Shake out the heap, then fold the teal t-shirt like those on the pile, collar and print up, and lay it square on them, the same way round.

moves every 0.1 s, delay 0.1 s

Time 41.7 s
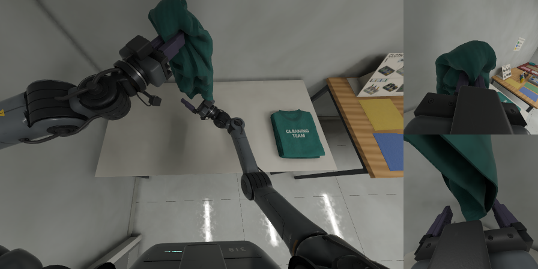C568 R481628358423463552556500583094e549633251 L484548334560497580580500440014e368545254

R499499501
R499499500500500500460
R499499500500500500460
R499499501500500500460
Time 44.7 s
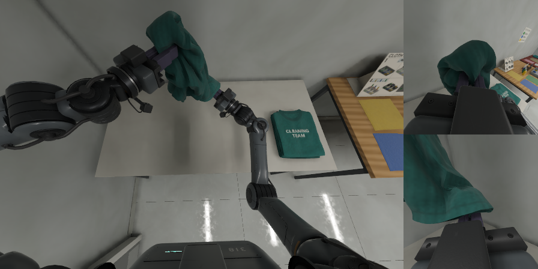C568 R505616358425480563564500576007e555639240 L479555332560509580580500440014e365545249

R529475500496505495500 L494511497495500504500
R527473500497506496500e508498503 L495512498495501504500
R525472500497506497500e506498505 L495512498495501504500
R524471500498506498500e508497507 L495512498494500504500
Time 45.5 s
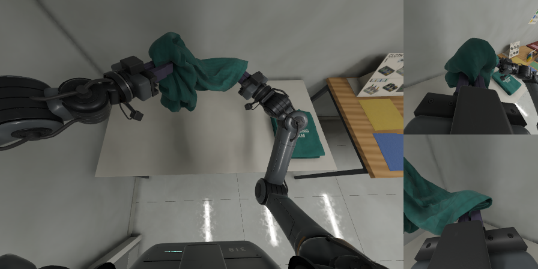C568 R528592357435496576576500565007e564637244 L474566330558530576580500440014e364542247

R518466499498505499500 L496511498495500504500
R516465499499505498500 L497511497495500504500
R515465500499505498500 L497511497495500504500
R514465500498505499500 L497511498495500504500e503493502
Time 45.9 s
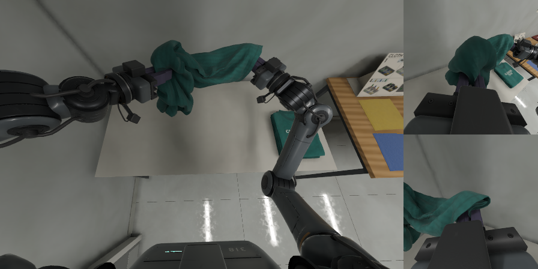C568 R536577357441499581581500559007e570632251 L472571329555540573580500440014e364541248

R512467500498505499500 L497510499495500504500e503493502
R509470500499504499500 L498509499496500503500e503495502
R506477500499503499500 L499508498496500502500
R504484500 L499504499
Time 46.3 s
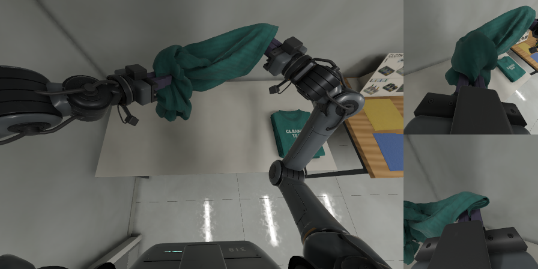C568 R542562357447502585585500553007e576625260 L471575329553548570580501440014e366539248

R502492500500501500500 L499501500499500501500
hold
hold
L500500500
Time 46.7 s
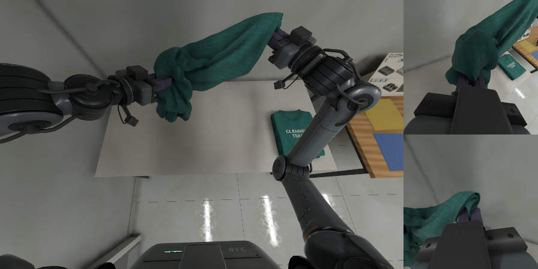C568 R543558357449503586586500551007e577622263 L471576328552550569580500440014e366538249

hold
hold
hold
hold
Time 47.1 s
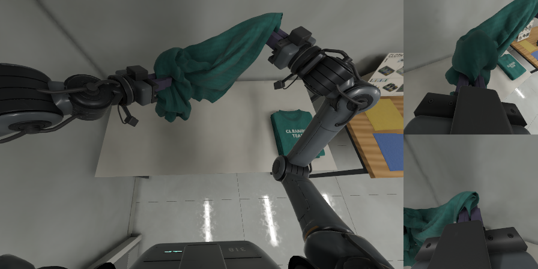C568 R543558357449503586586500551007e577622263 L471576328552550569580500440014e366538249

hold
hold
hold
hold
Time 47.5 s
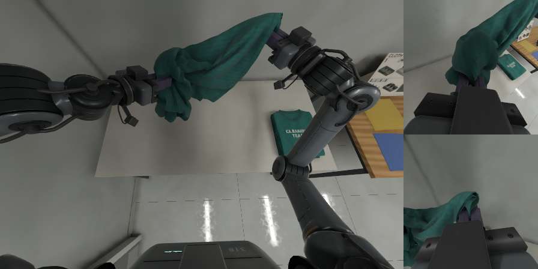C568 R543558357449503586586500552007e577622263 L471576328552550569580500440014e366538249

hold
hold
hold
hold
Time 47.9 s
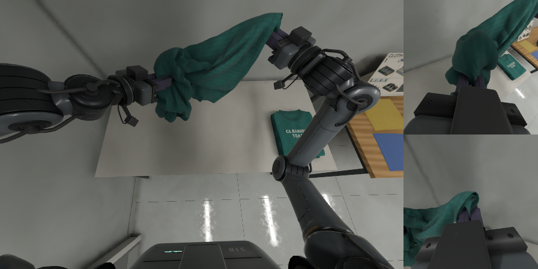C568 R543558357449503586586500552007e577622263 L471576328552550569580500440014e366538249

hold
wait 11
R500499500e497499500 L500498500
R500494500e497494500 L500494500e500495500
R500488500e499488500 L500488500e500489500
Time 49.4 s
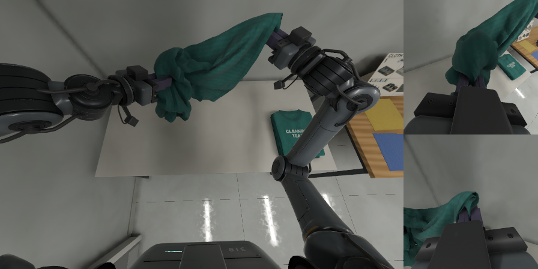C568 R543558357448503586586500552007e577622263 L471576328552550569580500440014e366538249

R501483500e500483500 L500483500e500483500
R500478500e500479502 L500478500e500479499
R500475500e501476504 L500475500e500478499
R500478500e501478502 L500477500e500480500
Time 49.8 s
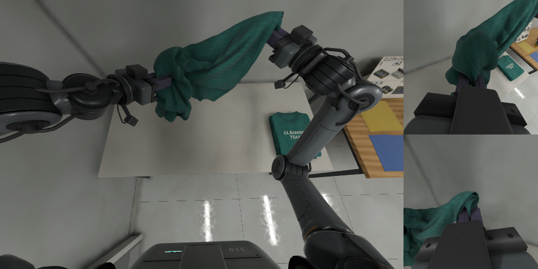C568 R543557357449503586586500552007e577622264 L471575328552550569580500440014e366539249

R500481500e500480500 L500480500e500481500
R500481500e500480500 L499481500e500481500
R500479500e500480500 L499480500e500480499
R500480500e500480499 L500481500e500480500
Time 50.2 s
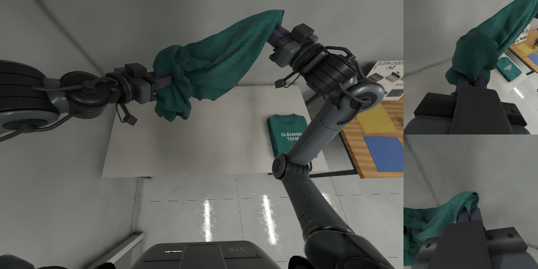C568 R543556357449503586586500552007e577622264 L471575328552550569580500440014e366539249

R500479500e500479500 L500479500e500479500
R500481500e500480499 L500480500e500480500
R500480500e500480500 L500479500e500480500
R500480500e500480500 L500480500e500480500
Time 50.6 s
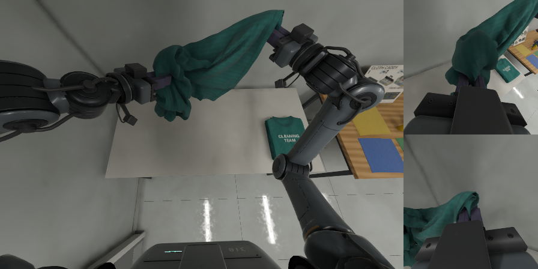C568 R543557357449503586586500552007e577622264 L471575328552550569580500440014e366539249

R501480500e499480500 L500481500e500480500
R501480500e499480500 L500481500e500480500
R500480500e500480500 L500480500e500480500
R500481501e500480500 L500480500e500481500
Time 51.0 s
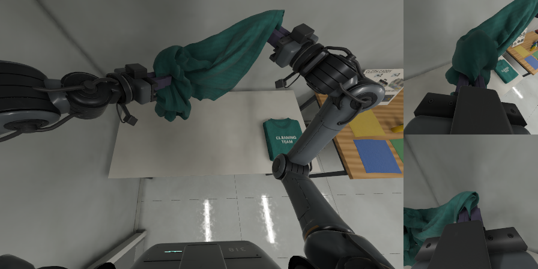C568 R543556357448503586586500552007e577622264 L471575328552550569580500440014e366539249

R500484500e499483498 L500483500e499482500
R500488500e498487495 L500488500e499485500
Re498493497 Le499492500
hold
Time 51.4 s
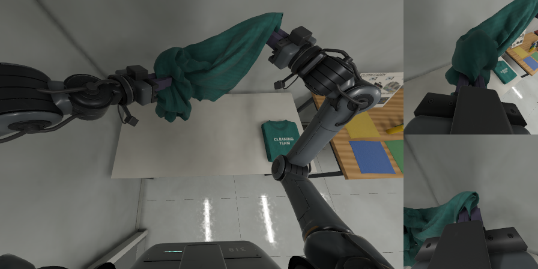C568 R543558357449503586586500552007e577622263 L471577328552550569580500440014e366539249

hold
R500498500
L500498500
hold
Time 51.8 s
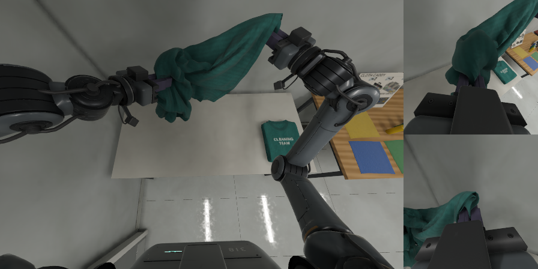C568 R543558357449503586586500552007e576622263 L471577328552550569580500440014e366538249

hold
R499494500 L499500499500500500510
R497489500 L498501498499500501538
R495483501 L497502497497500502500
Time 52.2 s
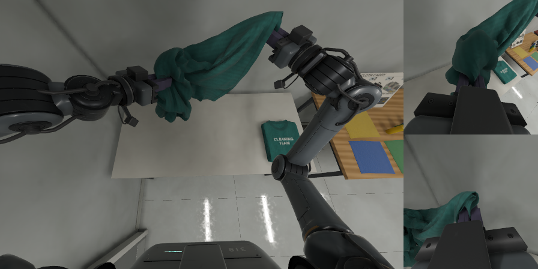C568 R542557357449503586586500551007e576621264 L471577328552550569580500440014e366538249

R493480502e508483513 L497503496497500502540
R491478503 L495505496497500503540
R490478504 L494507494496500503540
R488479505500501500500 L493509493498500501540
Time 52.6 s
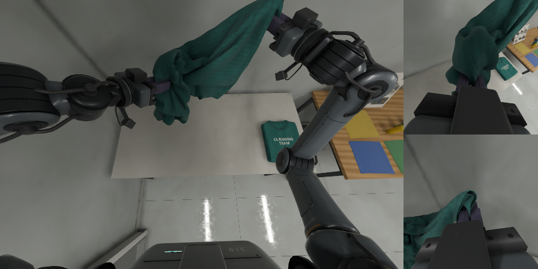C568 R539548358449503586586500552007e579615269 L469579326550555567580500440014e366537249

R487480505 L493510493501500499540
R485483506500501500500 L491514492502500498540
R485484507500501500500 L490517492503500498540
R485484507500501500500 L490518492503500498540
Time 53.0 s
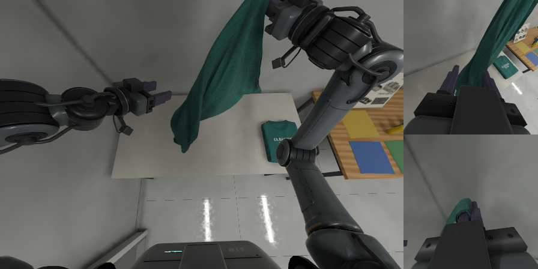C568 R533540360450504586586500550007e577608275 L465584323551554567580500440055e363541245

R485485508 L490518492503500498500
R486487507500501500500 L490519492502500498500
R486488507 L491521493502500498500
R486487506500501500500 L492521495503500498500
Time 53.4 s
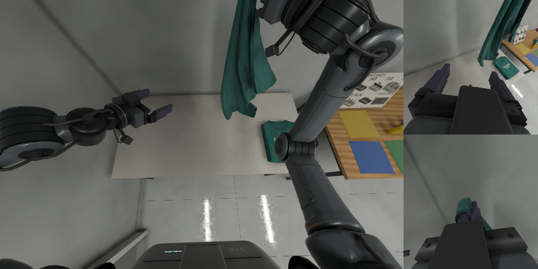C568 R527534364451504587587500549007e573603280 L461592319552550569580500440094e358550238

R487487506500502500500 L493521496503500498500
R488488505 L494522496503501498500
R488489505500501501500 L495522496504501497500
R489488505 L495522497504501497500
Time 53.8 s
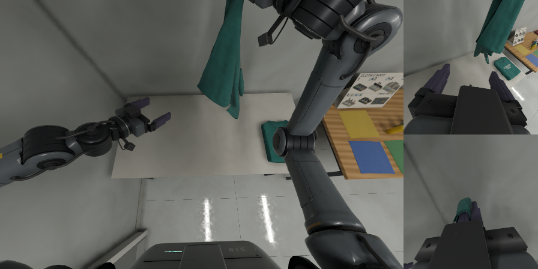C568 R521529366452504588588500548007e570598283 L458602318554545571580500439094e355557232

R490489504500501500500 L495521498504501497500
R490489504501502500500 L496522498504501497500e498508495
R490490504 L496523498504501497500
R491490504500501500500 L496522499504501497500
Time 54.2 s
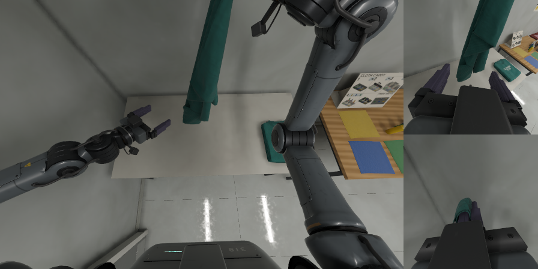C568 R516524368454504589589500546007e567594285 L456612317557538573579500438094e354562228

R491490503500501500500 L497522498504501497500
R492491503 L497522499504500497500
R493493502500502500500 L498523499503500497500
R494493502 L499520499503501497500
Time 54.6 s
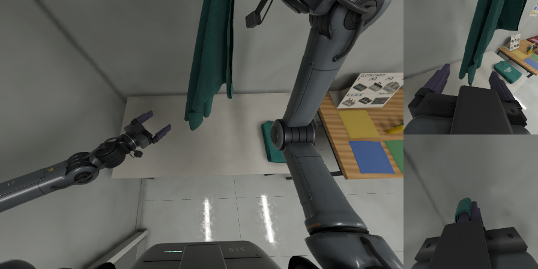C568 R513520370455504589589499545007e565590287 L454622316559531574578500438094e354567229

R495495502 L499518499503501498500
R497496501 L500514500503500498500
R498497500500501501500 L500509500
L500504500
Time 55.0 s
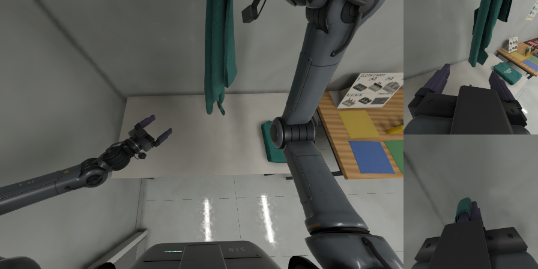C568 R511518371456504590590500544007e564588287 L454629316561526575578500437094e355571232

R499499500500500500500
L500500500
hold
hold
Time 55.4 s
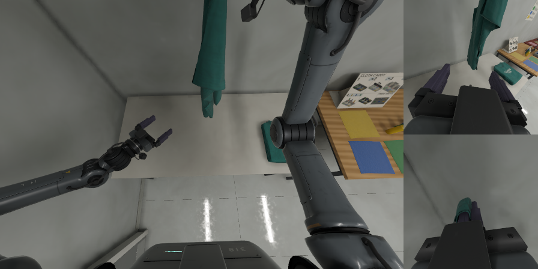C568 R510518371456504590590500544007e563588287 L454630316561526575578500437094e356572233

hold
hold
hold
hold
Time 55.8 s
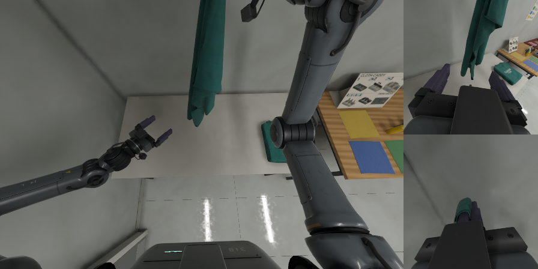C568 R510518371456504590590500544007e563588287 L454630316561526575578500437094e356572233

hold
hold
hold
hold
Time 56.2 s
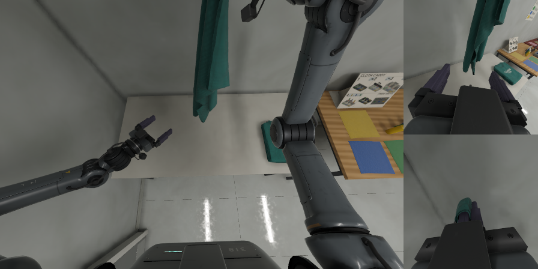C568 R510518371456504590590500544007e563588287 L454630316561526575578500437094e356572233

hold
hold
hold
hold
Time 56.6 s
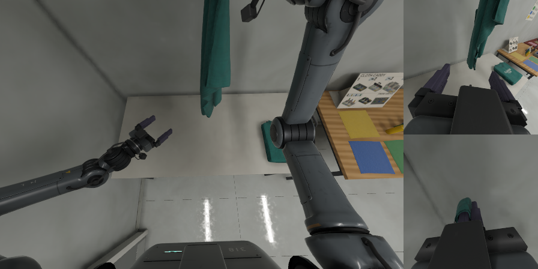C568 R510518371456504590590500544007e563588287 L454630316561526575578500437094e356572233

hold
hold
hold
hold
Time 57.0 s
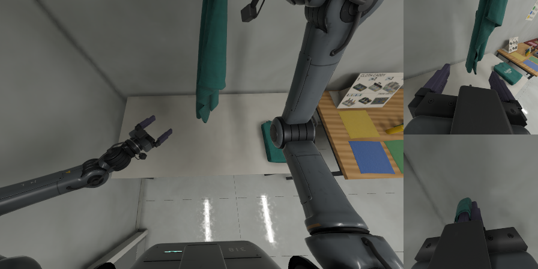C568 R510518371456504590590500544007e563588287 L454630316561526575578500437094e356572233

hold
hold
hold
hold
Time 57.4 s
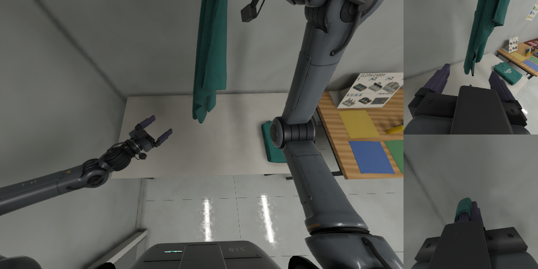C568 R510518371456504590590500544007e563588287 L454630316561526575578500437094e356572233

hold
hold
hold
hold
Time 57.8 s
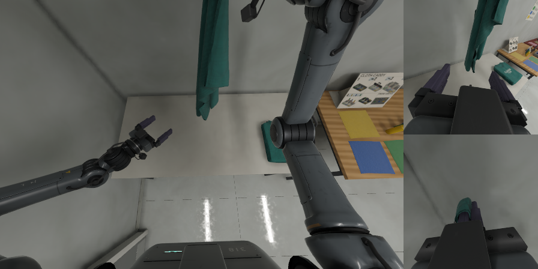C568 R510518371456504590590500544007e563588287 L454630316561526575578500437094e356572233

hold
hold
hold
hold
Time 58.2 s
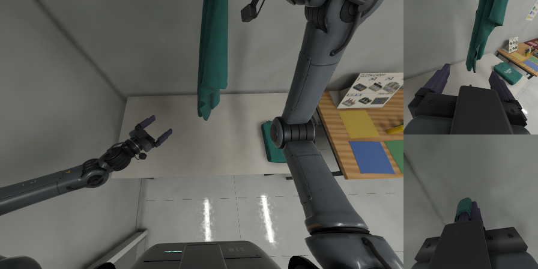C568 R510518371456504590590500544007e563588287 L454630316561526575578500437094e356572233

hold
hold
hold
hold
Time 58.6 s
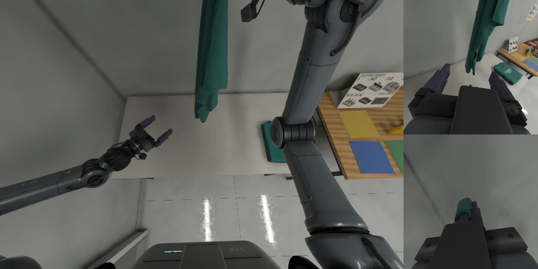C568 R510518371456504590590500544007e563588287 L454630316561526575578500437094e356572233

hold
hold
hold
hold
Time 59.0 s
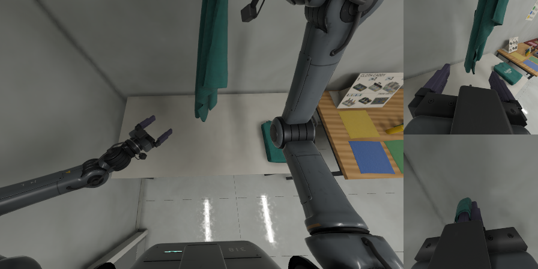C568 R510518371456504590590500544007e563588287 L454630316561526575578500437094e356572233

hold
hold
hold
hold
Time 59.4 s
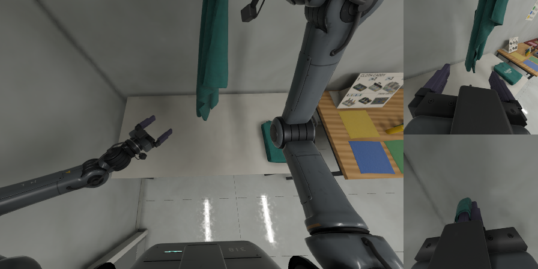C568 R510518371456504590590500544007e563588287 L454630316561526575578500437094e356572233

hold
hold
hold
hold
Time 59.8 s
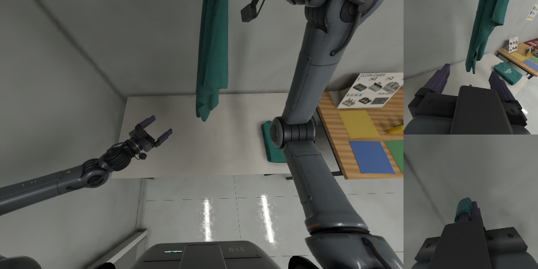C568 R510518371456504590590500544007e563588287 L454630316561526575578500437094e356572233

hold
hold
hold
hold
